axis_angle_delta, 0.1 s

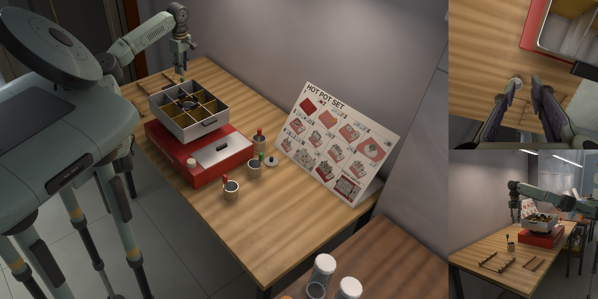R 801 179 221, -1 -1 -100, -100 3 1, 30. Base. Camera -291 -768 1080, 61 41 -68, 56 -83 0

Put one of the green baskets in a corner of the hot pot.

position: 3.7 3.6 -3.4; rotation: 0.07 -0.10 -0.99 8.4
